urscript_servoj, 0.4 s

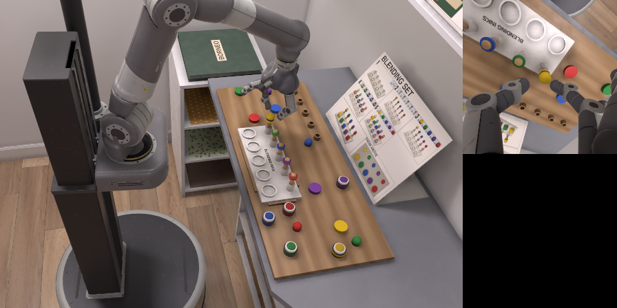R joints 21 14 40 111 -27 69 -122, 509 121 146, -2 4 -100, -56 82 4, 34, tips 0 -30 175, 30 115 164, 0 28 178, -30 114 166. Torso joints 694. Base. Camera 179 -943 1098, 13 67 -73, 99 -12 7
servoj([0.3720, 0.2490, 0.6912, 1.9400, -0.4672, 1.1996, -2.1232])
rq_move(198)
set_thumb([0.000, -0.030, 0.175])
set_index([0.030, 0.115, 0.164])
set_middle([0.000, 0.028, 0.178])
set_ring([-0.030, 0.114, 0.166])
set_torso([0.694])
set_base([0.000, 0.000, 0.0000])

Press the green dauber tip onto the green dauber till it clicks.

servoj([0.4697, 0.2628, 0.6041, 1.8577, -0.4739, 1.2668, -2.1687])
rq_move(195)
set_index([0.030, 0.125, 0.157])
set_ring([-0.030, 0.124, 0.158])
set_base([0.000, 0.000, 0.0003])
